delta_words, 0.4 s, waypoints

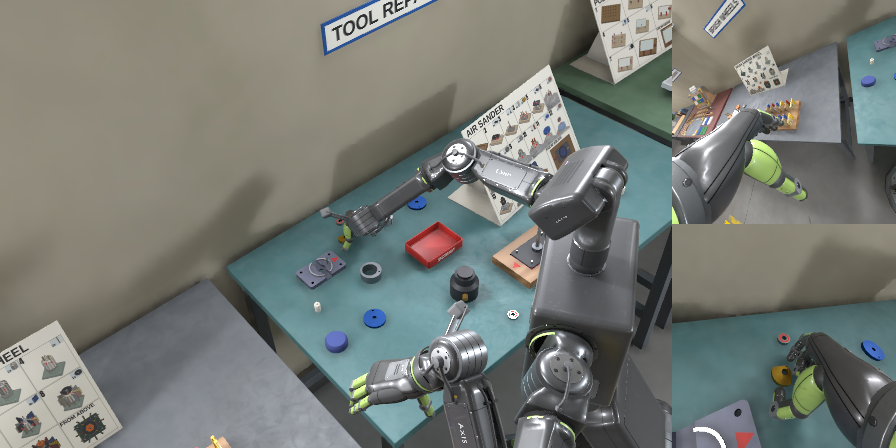R -109 1402 1393, -33 94 5, 12 -1 99, 28, tips 16 17 106, 16 76 108, 6 44 74, -10 40 66, -22 39 59. L 0 1018 621, 0 100 0, 94 0 -33, 96, tips 15 12 123, 21 -106 124, 4 -106 125, -13 -107 122, -28 -104 102. Base. Camera 2266, -7 69 72, 100 10 0

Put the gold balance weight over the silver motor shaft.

R down 10 open 1t499500500i499500500m500500500r500500500l500500500 L right 0 B500500500
